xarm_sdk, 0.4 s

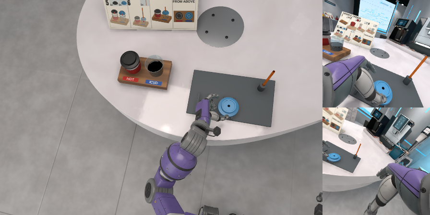R 355 -119 249, 0 0 -100, 99 -16 0, 96, tips 15 -12 123, 21 106 124, 4 106 125, -13 107 122. L 549 185 81, 44 -62 -65, -82 -57 0, 48, tips 15 -4 124, 15 -89 126, 6 -44 74, -10 -40 66. Base. Camera 267 236 997, 24 18 -95, 24 -96 -12
right.set_servo_cartesian([355.2, -119.2, 248.9, 179.9, -0.1, 80.7])
right.set_gripper_position(850)
right.move_thumb(15.0, -12.0, 123.1)
right.move_index(21.1, 105.7, 124.2)
right.move_middle(4.0, 106.3, 125.3)
right.move_ring(-12.5, 106.7, 121.6)
left.set_servo_cartesian([549.2, 185.1, 81.5, -179.8, -49.4, -55.2])
left.set_gripper_position(422)
left.move_thumb(15.4, -3.8, 124.3)
left.move_index(15.1, -89.3, 125.6)
left.move_middle(6.2, -43.7, 73.8)
left.move_ring(-9.8, -40.5, 66.0)
base.move(0.0, 0.0, 0.0)

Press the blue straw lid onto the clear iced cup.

right.set_servo_cartesian([355.2, -119.5, 248.7, 179.9, -0.1, 80.7])
left.set_servo_cartesian([554.9, 177.6, 70.4, -179.9, -49.4, -55.2])
left.move_thumb(15.3, -3.8, 124.3)
left.move_index(15.2, -89.2, 125.6)
left.move_middle(6.2, -43.7, 73.9)
left.move_ring(-9.8, -40.5, 66.1)
